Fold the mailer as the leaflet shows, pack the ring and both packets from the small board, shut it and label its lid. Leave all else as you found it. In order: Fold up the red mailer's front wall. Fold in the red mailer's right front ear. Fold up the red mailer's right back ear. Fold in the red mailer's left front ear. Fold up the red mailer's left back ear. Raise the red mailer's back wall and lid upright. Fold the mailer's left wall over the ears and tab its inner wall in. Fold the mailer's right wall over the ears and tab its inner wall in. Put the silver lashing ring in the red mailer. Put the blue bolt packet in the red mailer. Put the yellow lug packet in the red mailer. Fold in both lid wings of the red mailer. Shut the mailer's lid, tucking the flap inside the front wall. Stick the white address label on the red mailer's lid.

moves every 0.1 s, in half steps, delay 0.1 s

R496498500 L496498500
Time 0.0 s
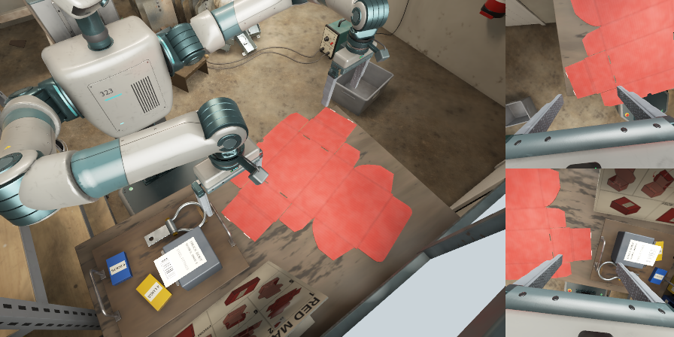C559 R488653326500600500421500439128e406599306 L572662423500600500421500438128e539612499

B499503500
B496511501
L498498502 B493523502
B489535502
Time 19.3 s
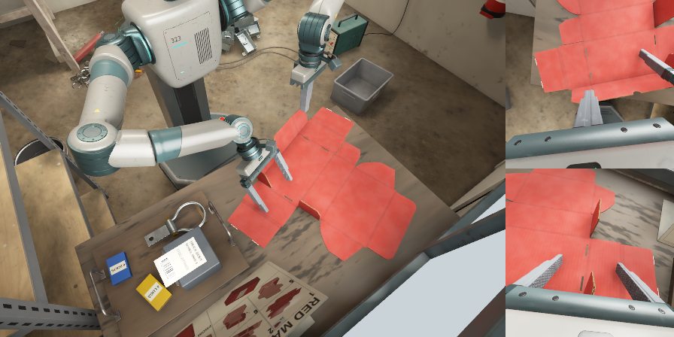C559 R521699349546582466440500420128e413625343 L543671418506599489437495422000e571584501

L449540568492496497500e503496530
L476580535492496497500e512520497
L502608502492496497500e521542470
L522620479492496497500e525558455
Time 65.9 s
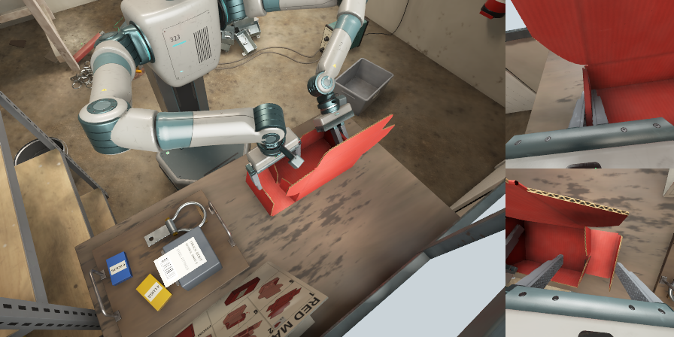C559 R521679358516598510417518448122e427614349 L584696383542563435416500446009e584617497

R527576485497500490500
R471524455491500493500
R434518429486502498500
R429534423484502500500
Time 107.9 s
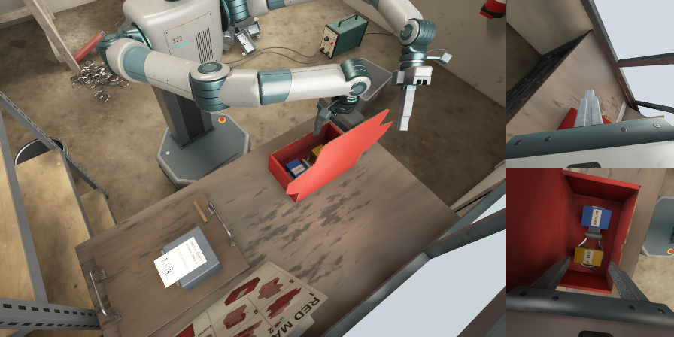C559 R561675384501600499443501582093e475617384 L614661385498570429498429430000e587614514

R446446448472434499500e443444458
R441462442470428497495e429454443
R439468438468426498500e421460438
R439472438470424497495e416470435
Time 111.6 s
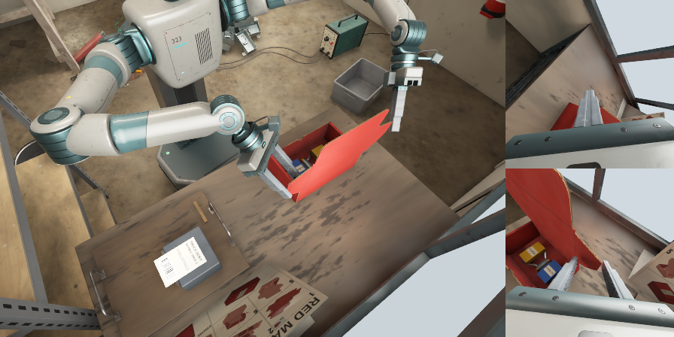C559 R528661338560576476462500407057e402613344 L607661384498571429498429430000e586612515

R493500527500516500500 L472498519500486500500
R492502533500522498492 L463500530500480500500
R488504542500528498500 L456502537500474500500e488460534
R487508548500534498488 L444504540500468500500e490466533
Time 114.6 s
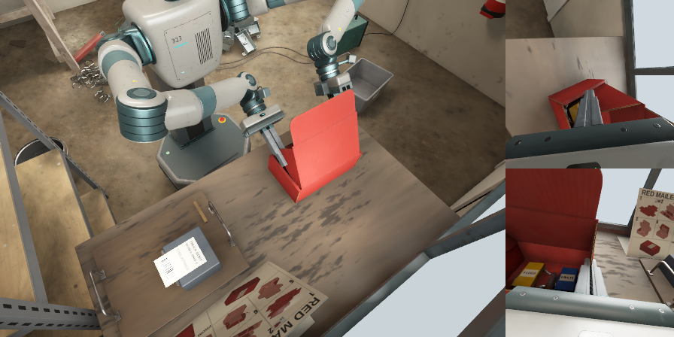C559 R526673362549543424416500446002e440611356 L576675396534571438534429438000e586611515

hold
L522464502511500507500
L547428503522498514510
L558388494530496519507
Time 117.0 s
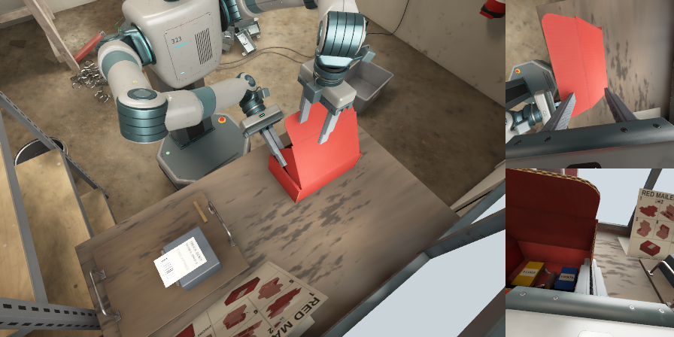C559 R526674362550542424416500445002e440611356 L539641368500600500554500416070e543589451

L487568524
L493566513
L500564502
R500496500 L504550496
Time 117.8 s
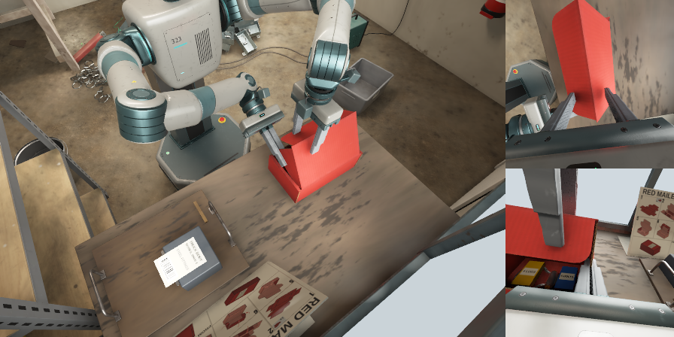C559 R526674362549543425416500445002e440611356 L538655370500600500554500416070e550594454

R500498500500500500520
hold
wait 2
R495498507
R476498537e511494507
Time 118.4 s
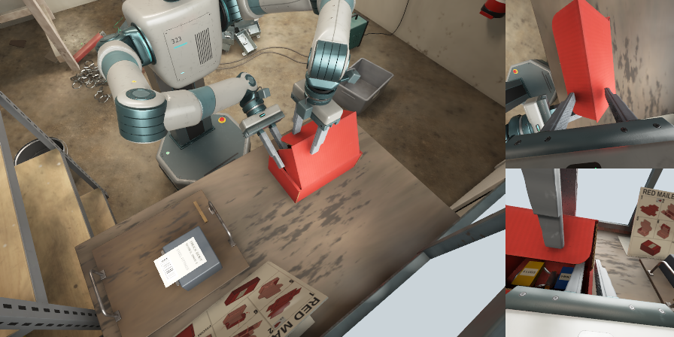C559 R526674362549543425416500445022e440611356 L538655370500600500554501416071e550594454

R452498572e527462527
R428498574e522434536
R417498547500500500500e501428528
R428502504504502502500e470450505
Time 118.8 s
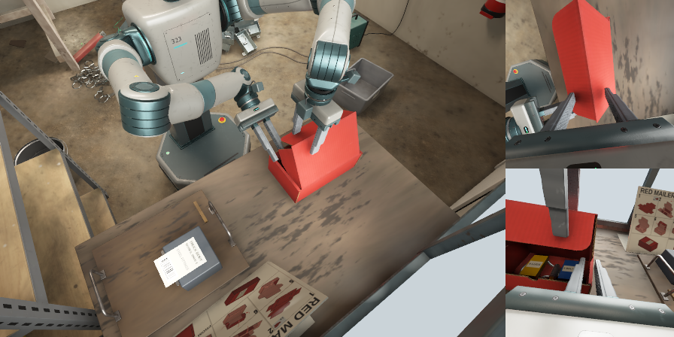C559 R521674370550543425417500445022e443606359 L538655370500600501554501416071e550594454

R451506475507502505500e454476485
R477506470507502505500
R492504479504502504500
hold
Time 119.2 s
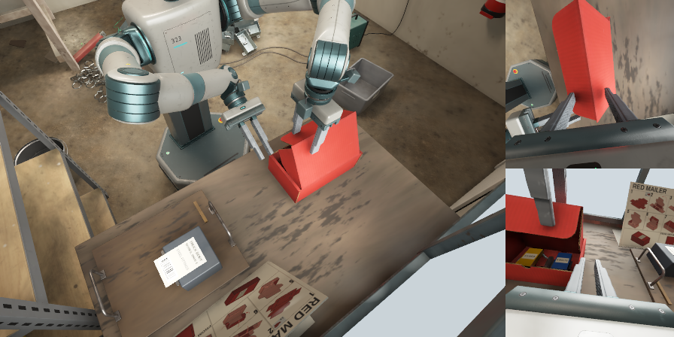C559 R511674369549546426416500445022e438600359 L538655370500600501554501416071e550594454

hold
R498498502
hold
R502502502
R512508499
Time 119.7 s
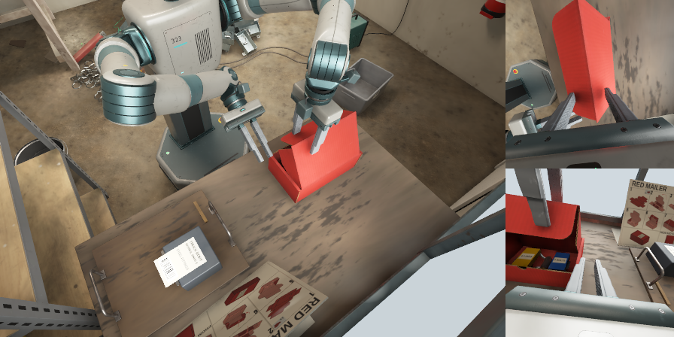C559 R511675368548547426416500446022e436600358 L538655370500600501554501416071e550594454

R518518498 L502500500498498498500
R514526498
R508528501 L502512500
L502538502
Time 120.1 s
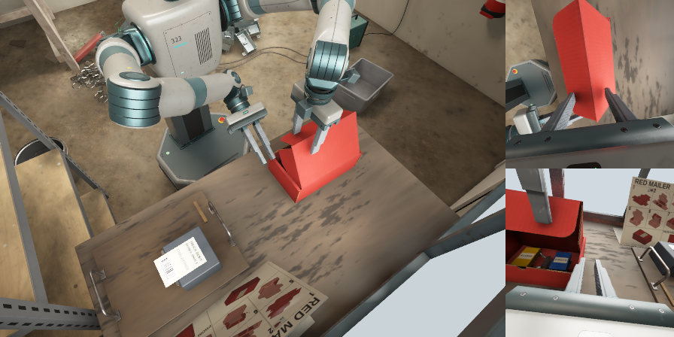C559 R513678367548547426416500446022e438602358 L538655370500600500554500416071e550594454

L502560502496500498500e517522504
L502572500491500495500
L504570500485500492500
L504566500478500486500
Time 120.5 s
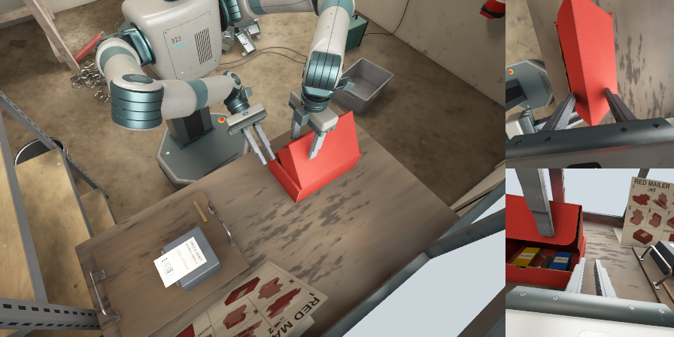C559 R513678367548546425416501446022e439604358 L537664370501600498554498416071e552596455

L499560508478500484500
L490552521485500490497
L480540534496500496508
L473532545511500507500
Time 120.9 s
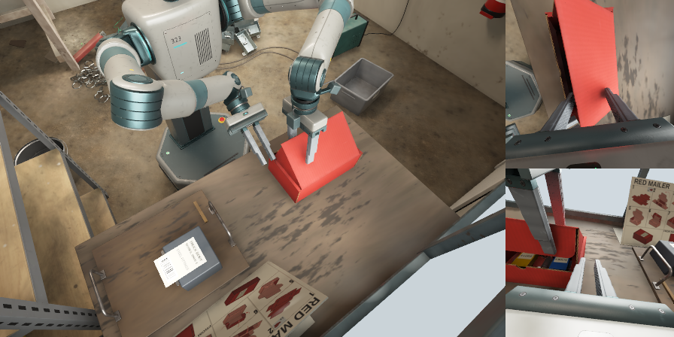C559 R514678367548545425416501446022e439604358 L537672372509599486554483417071e557596460

L471530547522500514506
L473536543526500517500
L480540534524500515500e500530478
L488536519
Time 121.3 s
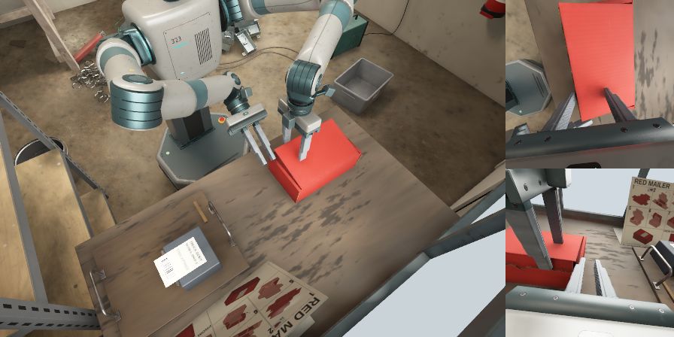C559 R514678367548546425416501446022e439604358 L533677378503600495554494416069e559598461

L495526511
hold
hold
hold
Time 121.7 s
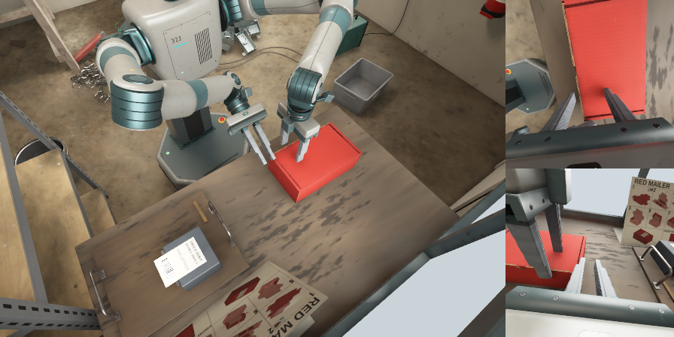C559 R514678367548546425416501446022e439604358 L532681380501600499555499416069e559601460

R489466487522492502500 L509456505
R477426472544486499500e326442455 L521412508502504502510
R452404447558482498500e251432447 L541396510502522502500
R430406431562484497512e227458456 L554414514500544500486
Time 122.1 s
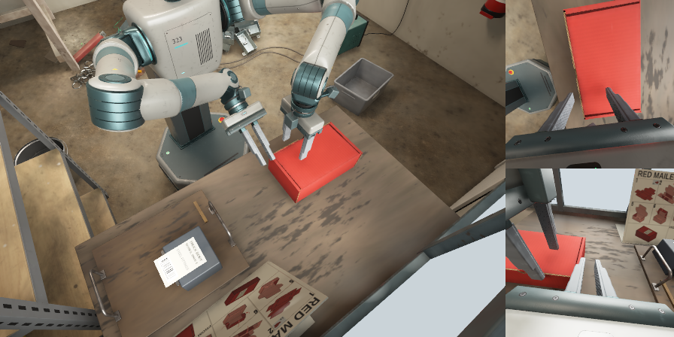C559 R512673364551555434418508444022e430600355 L534674380500600500554500416079e559599461

R412436413563486501500e237498469 L572450518500564500500
R406462396563488507519 L586474517500574500477
R399480386562490513500 L595484518502578500500
R396486381559492520512 L595488520502580500492
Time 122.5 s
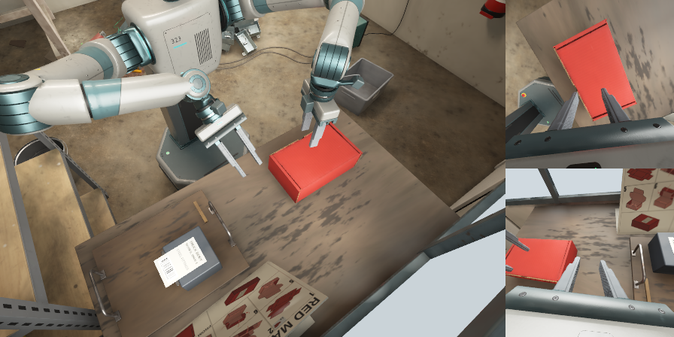C559 R498663350553575460421526444046e388596349 L545665382500600500523500403055e562598466

R392488381553494522500 L595488522500580498500e526524521
R391488383547496521511 L595488522500582498492e523520522
R391490385540496514500 L597490523500580498500e522522518
R391492383533498504511 L595490522500582500493e518520514
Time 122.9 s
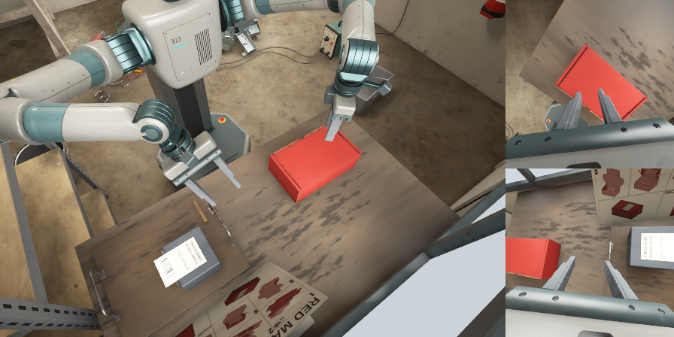C559 R481662330545588486419533451069e367604349 L561663385500600500478500402039e567601470

R388494382528498499500 L595490522500580500500
R388494380526500497503 L595488520500582500492
R388494380528500497500e491532493 L593488522500582498500
R390498377528500499500 L593488522500580498500
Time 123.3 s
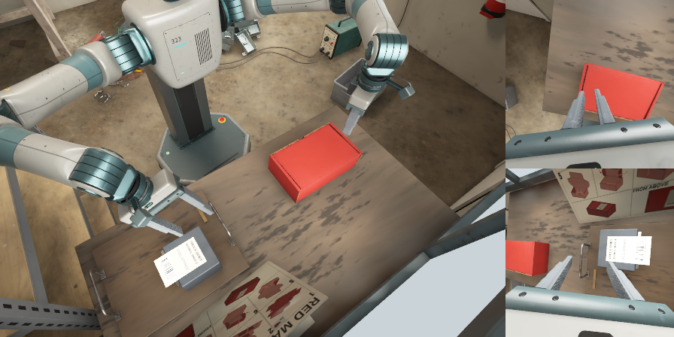C559 R463661310545589501420541456083e359611349 L576662388500600500438500422024e570604472

R401518386528500503500 L572492518500560498500
R412544397527500505500 L542494512500536500500
R440548428519500506500 L517498506
R465534460
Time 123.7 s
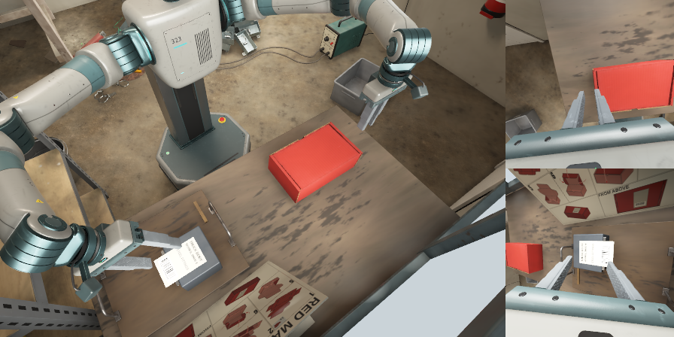C559 R447664291544588516420547463083e362616347 L587661390500600500417500445024e572607473

hold
hold
R500498504
hold
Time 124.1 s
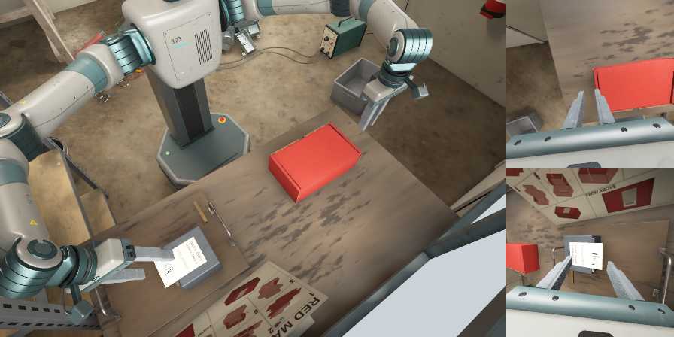C559 R444667288543588519419547465083e366618345 L587661390500600500416500446024e572607473

R500500502500500500500
R500500504
R509516507
R519536512
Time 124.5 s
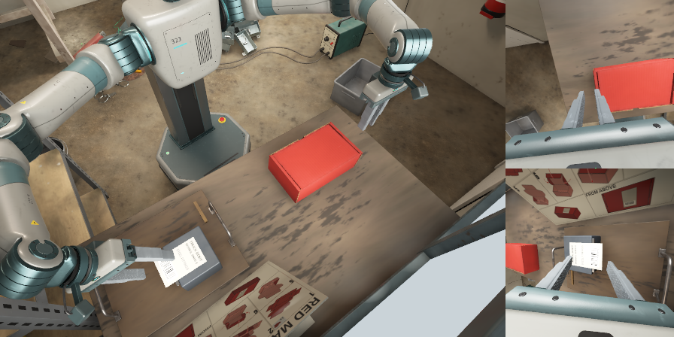C559 R444668288543588519419547465083e366618345 L587661390500600500416500446024e572607473

R528556513
R532564515e513520493
R528556513
R522544514
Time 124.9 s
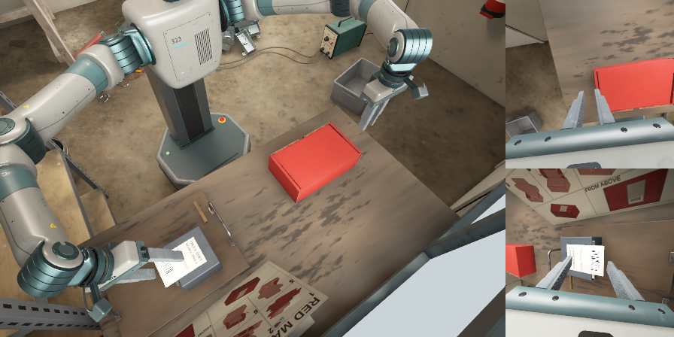C559 R448676289543588519419547465083e366621344 L587661390500600500416500446024e572607473

R515526510
R509514507
R500498504
R494482501500500500489
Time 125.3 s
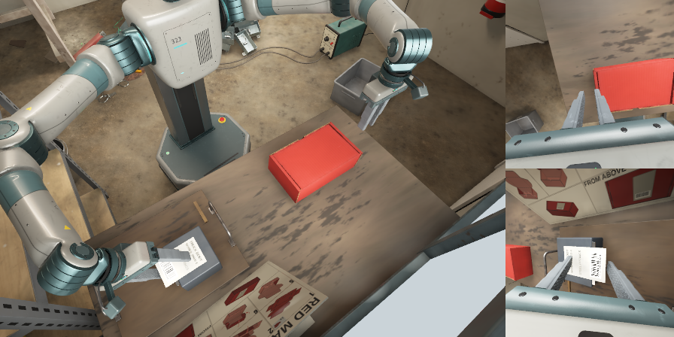C559 R451681291543588519419547465083e367623344 L587661390500600500416500446024e572607473

R488470497
R483464496500500500470
R486470498
R490476499
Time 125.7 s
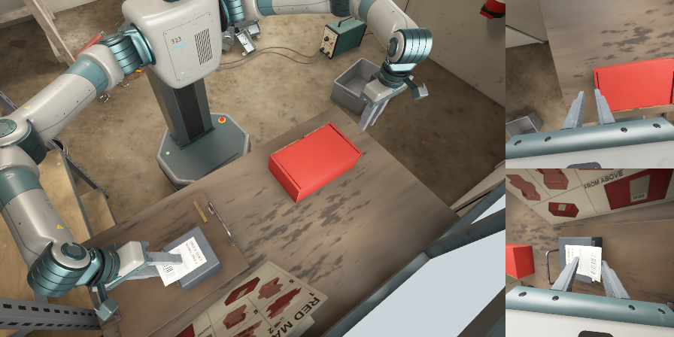C559 R449678290543588519419547465051e366622344 L587661390500600500416500446024e572607473

hold
hold
hold
R500496502500500500460
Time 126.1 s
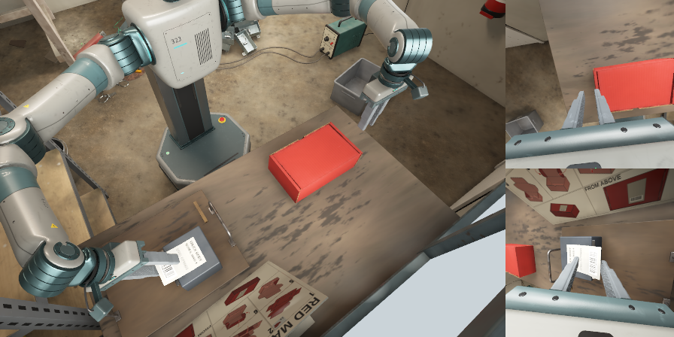C559 R448676289543588519419547465051e366621344 L587661390500600500416500446024e572607473

R500496502500500500460
R500498502500500500460
R502498504500500500487
hold
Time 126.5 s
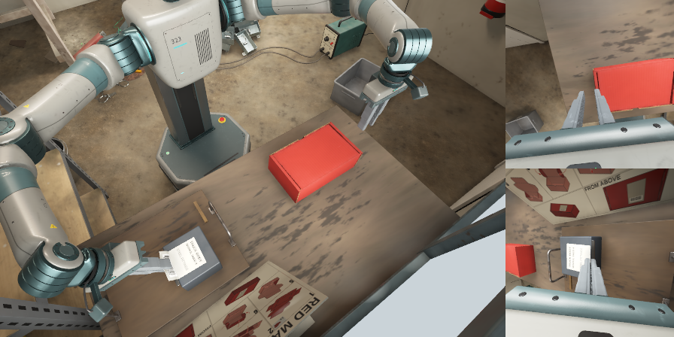C559 R448675289543588519419547465000e366621344 L587661390500600500416500446024e572607473

R500484504
R500466502
R494440499
R487420495
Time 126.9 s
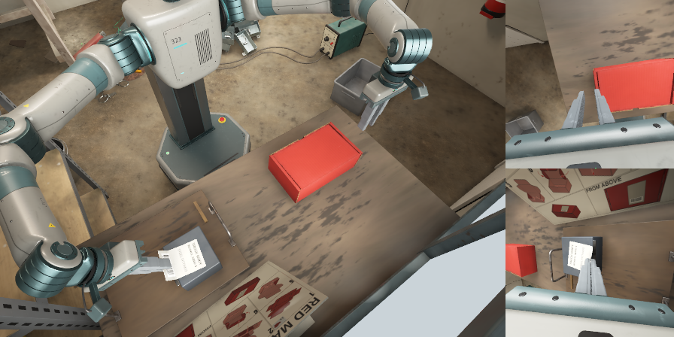C559 R448673289543588519419547465000e367620344 L587661390500600500416500446024e572607473

R483406492
R479402490e533456504
R479400490
R479402490
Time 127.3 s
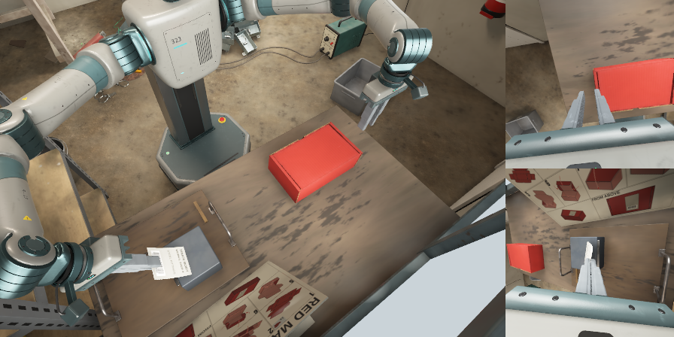C559 R445659287544588519419548465000e369615345 L587661390500600500416500446024e572607473

R485424494
R490454497
hold
hold
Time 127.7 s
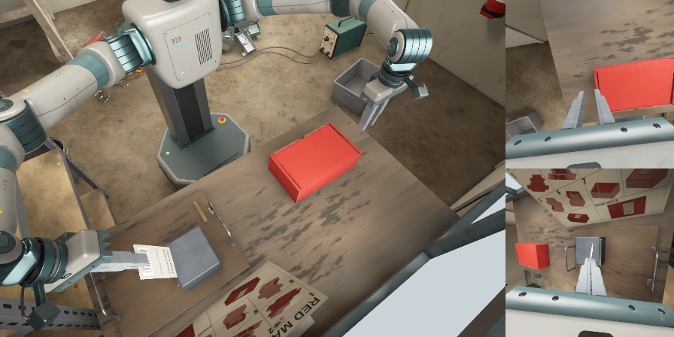C559 R443648286544588519419548465000e373609346 L587661390500600500416500446024e572607473

R500496504
hold
hold
hold
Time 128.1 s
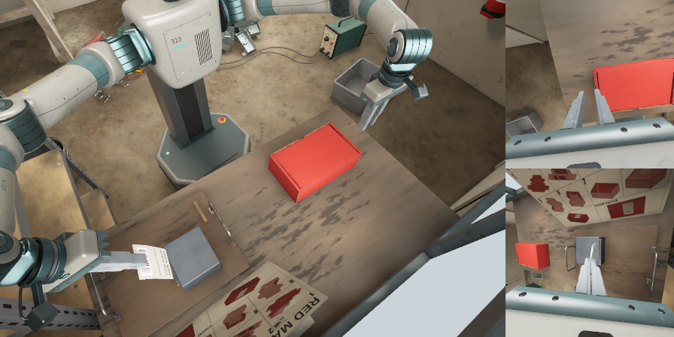C559 R443647286543588519419547465000e374609346 L587661390500600500416500446024e572607473

R503496506
hold
hold
hold
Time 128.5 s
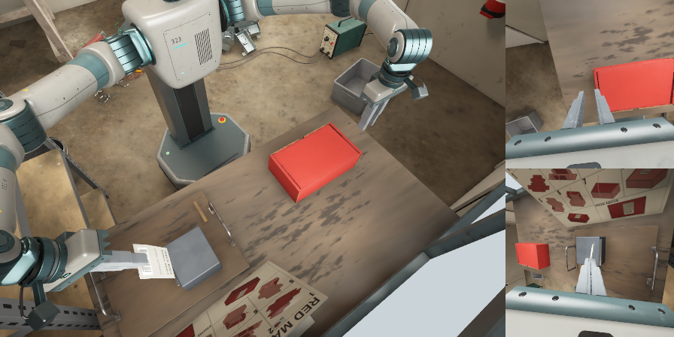C559 R443647286543588519419547465000e374609346 L587661390500600500416500446024e572607473

hold
R529498529498512496500
R558500552497522494500
R585498577495532490500
R605498595494540487500e432500518
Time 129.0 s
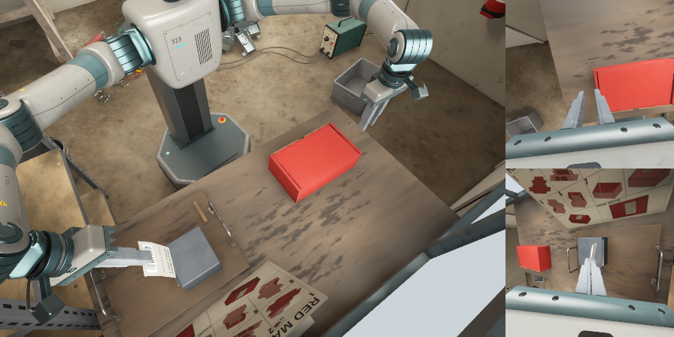C559 R446648289545588516418548468000e369609347 L587661390500600500416500446024e572607473

R621498609494544483500e442494519
R632500618496548480500e460486517
R634500622496550478500e485478512
R634502620496550478500e509466509
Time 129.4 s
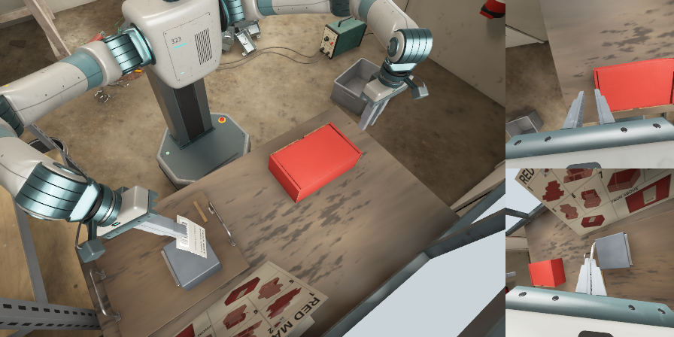C559 R464648304553585502416553486000e359608350 L587661390500600500416500446024e572607473

R634502620496550480500e535450508
R630500617496548480500e561438507
R627500615496546480500e585428509
R623500611496544480500e605440503
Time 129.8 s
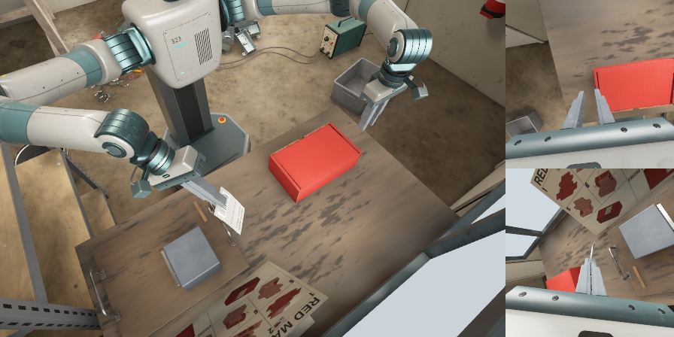C559 R485649322559579483421561507000e362601352 L587661390500600500416500446024e572607473

R621500607496544482500e627450500
R622500607496544482500
R625500609496546480500
R629502613494548481500
